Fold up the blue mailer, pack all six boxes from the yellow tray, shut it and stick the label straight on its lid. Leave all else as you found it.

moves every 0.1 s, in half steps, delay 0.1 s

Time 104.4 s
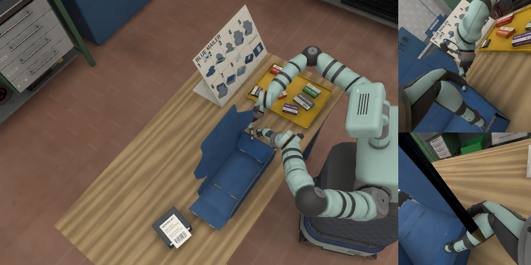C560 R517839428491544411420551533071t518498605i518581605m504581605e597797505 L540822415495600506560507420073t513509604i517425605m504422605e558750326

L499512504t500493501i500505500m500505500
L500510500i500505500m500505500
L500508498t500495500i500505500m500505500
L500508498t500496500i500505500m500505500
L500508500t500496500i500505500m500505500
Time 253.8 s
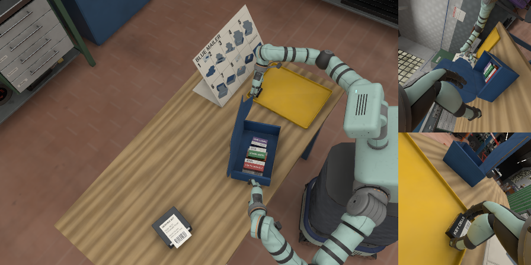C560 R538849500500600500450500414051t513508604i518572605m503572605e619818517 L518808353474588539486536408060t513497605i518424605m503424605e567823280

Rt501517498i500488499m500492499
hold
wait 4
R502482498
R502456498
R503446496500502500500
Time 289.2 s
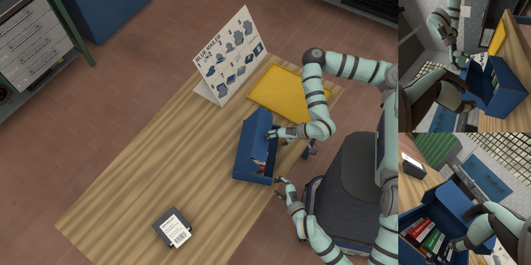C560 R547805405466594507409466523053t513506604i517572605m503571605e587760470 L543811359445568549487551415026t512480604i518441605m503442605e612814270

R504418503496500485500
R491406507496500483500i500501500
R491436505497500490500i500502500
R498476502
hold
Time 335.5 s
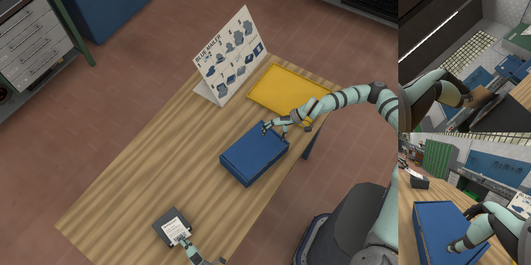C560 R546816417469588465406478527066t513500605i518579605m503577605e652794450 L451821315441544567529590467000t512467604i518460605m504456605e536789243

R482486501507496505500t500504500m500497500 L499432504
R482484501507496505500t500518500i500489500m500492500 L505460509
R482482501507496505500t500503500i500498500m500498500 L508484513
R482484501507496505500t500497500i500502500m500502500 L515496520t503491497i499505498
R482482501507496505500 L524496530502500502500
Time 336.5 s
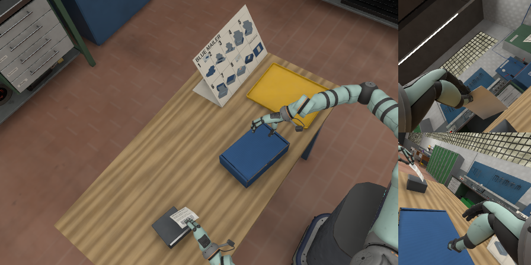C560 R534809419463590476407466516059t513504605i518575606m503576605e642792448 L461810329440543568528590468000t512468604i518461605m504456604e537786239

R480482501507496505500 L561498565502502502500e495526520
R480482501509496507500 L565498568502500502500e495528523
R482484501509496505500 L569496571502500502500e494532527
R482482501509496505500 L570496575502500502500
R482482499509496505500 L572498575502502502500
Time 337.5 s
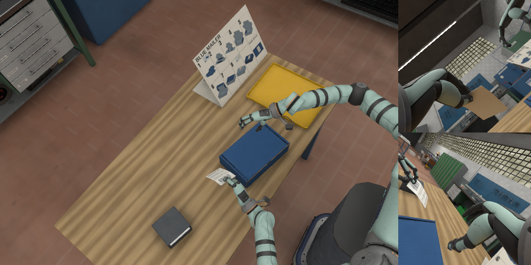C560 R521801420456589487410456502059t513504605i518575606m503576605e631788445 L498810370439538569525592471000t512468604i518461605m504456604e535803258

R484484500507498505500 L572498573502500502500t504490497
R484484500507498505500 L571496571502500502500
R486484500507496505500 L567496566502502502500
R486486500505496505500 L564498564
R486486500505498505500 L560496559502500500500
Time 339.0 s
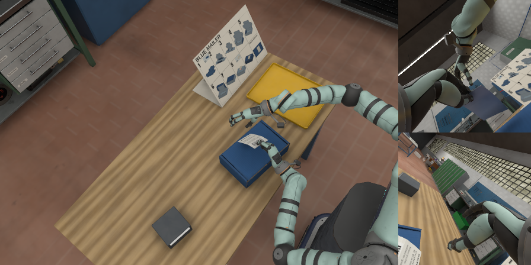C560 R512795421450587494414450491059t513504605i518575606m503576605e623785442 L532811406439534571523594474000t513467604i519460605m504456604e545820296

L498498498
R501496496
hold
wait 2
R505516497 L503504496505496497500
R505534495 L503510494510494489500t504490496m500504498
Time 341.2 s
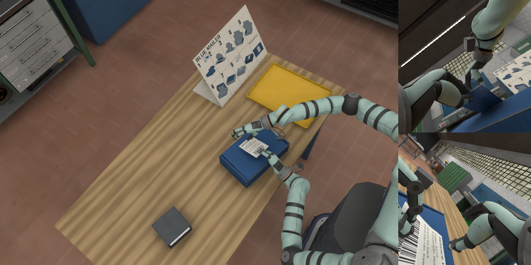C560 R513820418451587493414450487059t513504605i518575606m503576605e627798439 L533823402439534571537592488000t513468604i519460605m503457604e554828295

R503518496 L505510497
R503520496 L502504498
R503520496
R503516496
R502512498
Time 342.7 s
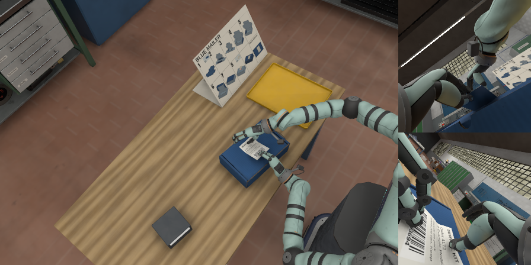C560 R514827417451587492414451487057t513506604i518575606m503576605e627801438 L534826402439534571537592488000t513468604i519460605m503457604e555829295

Rt500489499 Lt500502500i500498501m500498500
L500496498t500502500i500498501m500497500
Rt501488499 Lt500506500i500494501m500494500
Rt501487499 L500496498t500512500i500485500m500490501
Rt501487498 Lt500513500i499487500m500491501
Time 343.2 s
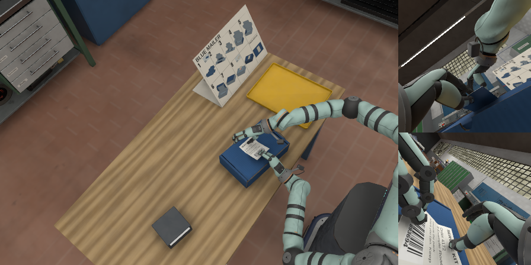C560 R514826417451587492414451487057t512506605i518575606m503576605e627801438 L534825402439534571537592488005t512472604i519456606m503453604e554829295

Rt501487498 Lt501511499i499489499
Rt501486498 Lt502507499i499496499
Rt501486498 L505494495
L512494488m500499500
L517494482t502499500e499504490
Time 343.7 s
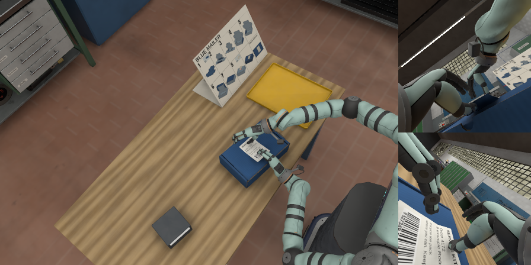C560 R514826417451587492414451487059t513504605i518575606m503576605e627801438 L534825401439534571537592488030t512486604i518444605m503444605e554829294

Rt499488498 L517496480t501498500e500504488
L517498478t500496500e504506484
Rt496491498 L520496475t499496500e507508481
Rt495493498 L525486465t499495500e506510473
Rt495494498 L524478459t499495500e503510466
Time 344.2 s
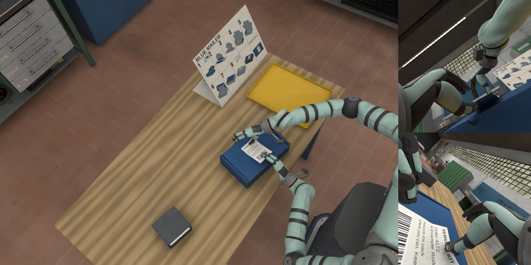C560 R514826417452587492414451487063t516500604i518575606m503576605e627801438 L539824396439534571537592488028t514484604i517444605m503443605e555830290

Rt495496499 L518472458t499495500e501506464
R498510502t495498499 L512470459e499502465
R498496502t495499499 L503474466
R502484498t494499499 L494480473498500500500
R520480477t496499500 L492482475
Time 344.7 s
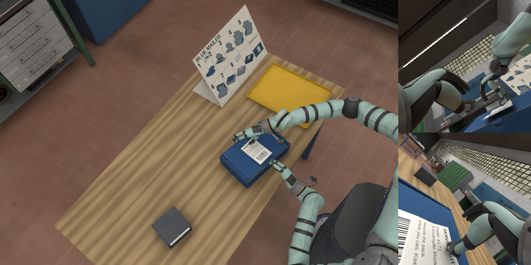C560 R514826417452587492414451487063t515500603i518575606m503576605e627801438 L543818386439535571537592487022t513479604i517444605m503443605e555832280

R539486457t501503502 L492484473496500499500
R531498464 L490484470494502501500
R515510482t503503502 L486484472494502501500
R505518493 L482488473492502499500
R502518498 L479490475490502499500
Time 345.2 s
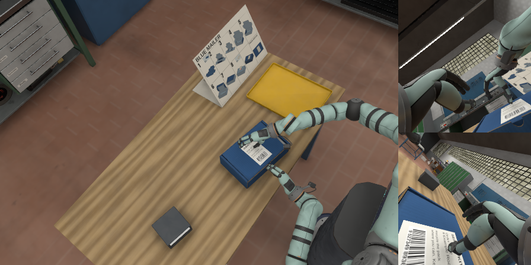C560 R520825411450587493414450487061t512502604i518575606m503576605e631806438 L540814378440538570537591482022t513478604i517444605m503443605e551828273

R502510498 L482488473490502499500
R500508500 L480488473490504499500
R498494500 L477488475490504499500
R501482496 L477490475488502500500
R520478477 L479490475488502500500
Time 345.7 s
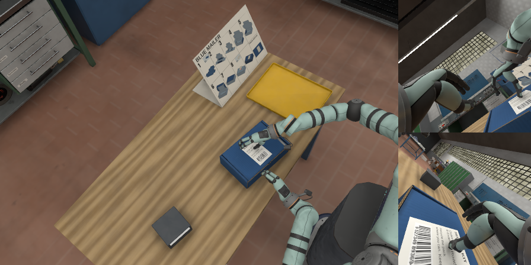C560 R520826410451587492414451487058t512505605i518575606m503576605e632806437 L535812371443545568538589473022t513478604i517444605m503443605e545820264

R539486457 L483488475490504499500
R531500466 L485488476490502499500
R514512484 L485490478490502501500
R505518495 L483492479490502501500
R502518498 L484492482492502499500
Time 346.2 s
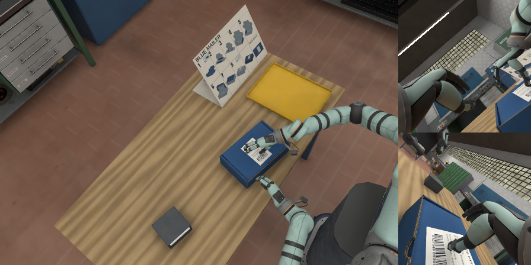C560 R526825404450587493414450487060t513503605i518575606m503576605e635810436 L529810365445553565538585463022t513478604i517444605m503443605e539810255

R502510498 L488492484494502499500
L490494486494502499500
L493496493
hold
Rt501496500
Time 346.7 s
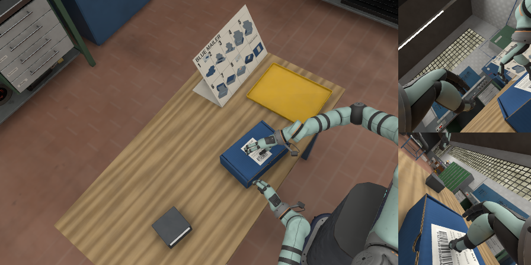C560 R526827403451587492414450487058t512505605i518575606m503576605e635811436 L525808360446557562537582457022t513478604i517444605m503443605e537803251

Rt501496499
Rt501495499
hold
Rt501495500
Rt501495500 L500500502
hold
Rt501494500
Rt502494500
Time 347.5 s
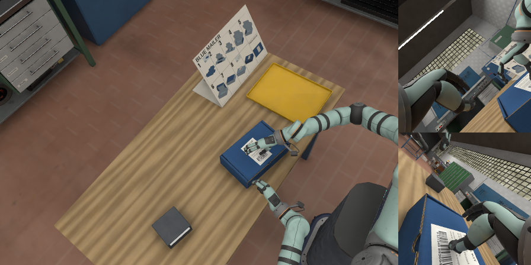C560 R526827404451587492414451487058t512504604i518575606m503576605e635811436 L525809360446557562538582457022t513478604i517444605m503443605e537803251

hold
R500494500t502493500
R500472500
R506452501
R518450505500502500500t499502500
R533454511500504500500t499504500
R546460517500508498500t499504500 L504496499
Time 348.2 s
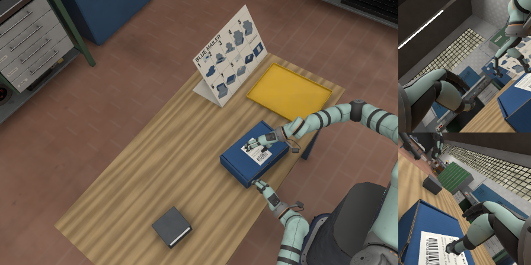C560 R527819404451587493414451487064t514498604i518575606m503576605e635808438 L525809360446557562538582457022t513478604i517444605m503443605e537803251

R559464525499510496500t499503500
R570464530499510496500
R578466533501512496500
R582468534501514494500
R580472532501512494500
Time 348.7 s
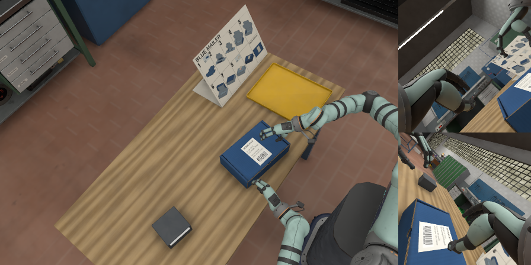C560 R542810411453588497412452495060t513503604i518575606m503576605e649803446 L525809360446557562538582457022t513478604i517444605m503443605e537803251

R576474531501512494500
R567478528499512494500
R557480524499510496500
R538484516501506496500
R517492507
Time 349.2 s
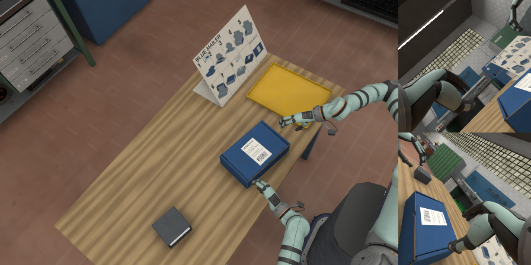C560 R563803420457590502410457506060t513503604i518575606m503576605e667793451 L525809360446557562538582457022t513478604i517444605m503443605e537803251

hold
hold
hold
hold
hold
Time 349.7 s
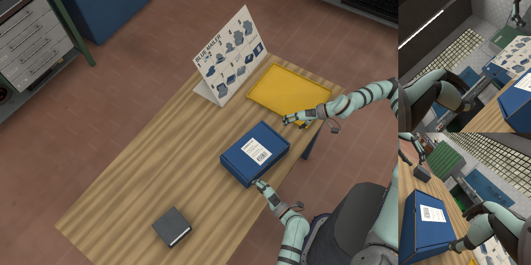C560 R565803421458591503410458506060t513503604i518575606m503576605e669791451 L525809360446557562538582457022t513478604i517444605m503443605e537803251

hold
hold
hold
hold
hold
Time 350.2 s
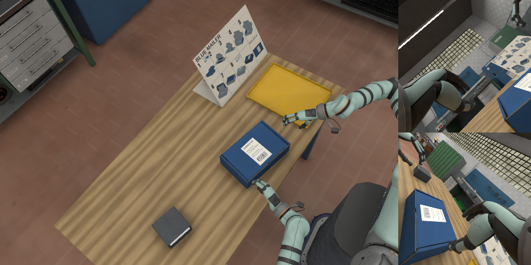C560 R565803421458591503410458506060t513503604i518575606m503576605e669791451 L525809360446557562538582457022t513478604i517444605m503443605e537803251

done
